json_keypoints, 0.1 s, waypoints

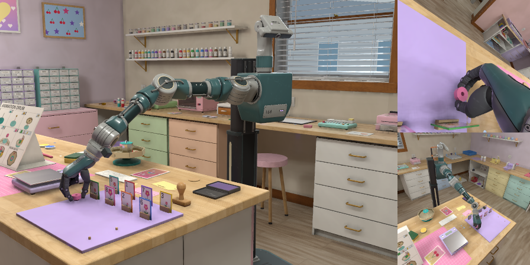R 118 -882 25, -10 1 -99, -14 -99 0, 23, tips 14 27 124, 24 65 126, 7 64 125, -10 40 59, -20 39 54. Base. Camera 1459 -1247 459, -83 53 -16, 54 84 0
{"arm": {"points": [130.2, -883.6, 144.4, 120.8, -861.2, 25.0, 115.0, -903.7, 25.1], "thumb": [14.5, 26.9, 124.5], "index": [24.3, 65.2, 125.7], "middle": [6.7, 64.5, 124.9], "ring": [-9.7, 40.4, 59.2], "little": [-20.5, 38.9, 53.9]}, "base": [0.0, 0.0, 0.000]}

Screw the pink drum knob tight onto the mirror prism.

{"arm": {"points": [130.6, -883.6, 144.0, 120.2, -868.2, 24.6, 116.3, -896.1, 24.6], "thumb": [16.5, 41.6, 120.5], "index": [23.0, 56.2, 123.0], "middle": [6.4, 58.7, 122.9], "ring": [-9.8, 41.3, 57.6], "little": [-20.4, 38.9, 52.8]}, "base": [0.2, -0.2, 0.000]}
